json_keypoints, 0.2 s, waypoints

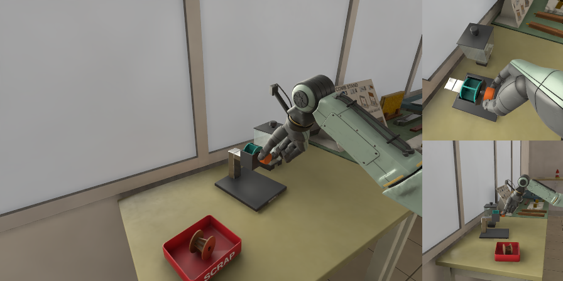R 637 81 914, 38 49 -78, 23 -87 -43, 17, tips 22 31 149, 22 80 150, 8 54 76, -14 52 67. Base. Camera 140 484 1260, 84 -36 -41, -41 -91 -5
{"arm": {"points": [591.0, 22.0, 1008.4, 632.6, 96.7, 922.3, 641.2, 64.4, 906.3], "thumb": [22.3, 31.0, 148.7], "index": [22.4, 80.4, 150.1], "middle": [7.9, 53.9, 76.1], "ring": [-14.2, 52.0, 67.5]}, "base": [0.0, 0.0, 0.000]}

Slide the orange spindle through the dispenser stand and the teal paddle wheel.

{"arm": {"points": [591.9, 21.7, 1009.4, 635.4, 89.7, 919.9, 640.4, 70.7, 910.5], "thumb": [26.7, 59.2, 139.6], "index": [25.0, 52.9, 140.4], "middle": [7.9, 53.4, 76.6], "ring": [-14.3, 52.0, 67.5]}, "base": [-0.2, 0.0, 0.000]}
